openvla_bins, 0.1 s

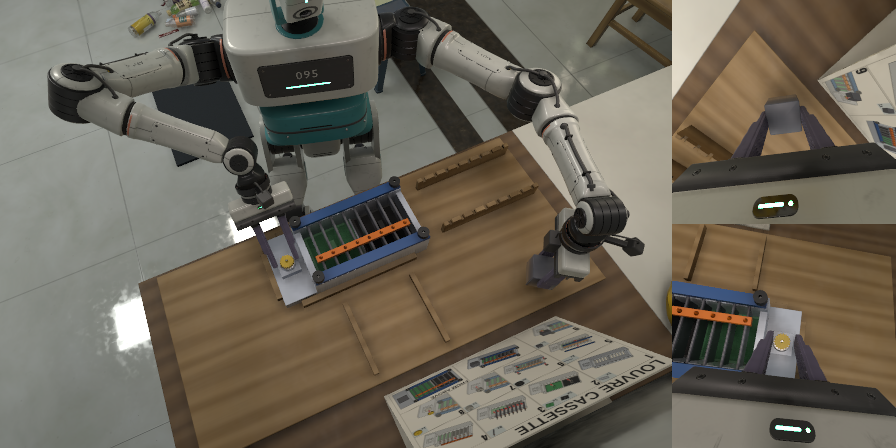R -117 74 992, 26 79 55, -92 38 -12, 39. L 455 100 962, 7 44 90, -22 88 -41, 56. Base. Camera 1006, -7 -44 -89

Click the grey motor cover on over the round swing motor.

113 120 122 135 125 129 77 112 123 120 128 126 125 95 128 128 128
